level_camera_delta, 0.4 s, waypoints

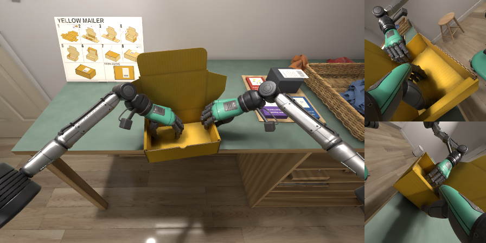R 116 464 407, -21 95 22, -97 -19 -13, 7, tips 16 49 123, 21 71 124, 4 72 124, -12 73 121, -27 76 109. L -57 479 372, 3 100 2, -100 3 -2, 60, tips 16 -8 124, 21 -83 125, 4 -84 125, -13 -85 121, -27 -87 109. Base. Head 0 41. Camera 1318, 0 73 68, 100 0 0

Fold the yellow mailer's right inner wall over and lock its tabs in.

R499498499525501490494t500514494i500499500m501501501r500496499l500498500 L498512499499500503501t500499500i500499501m500499501r500500500l500500500
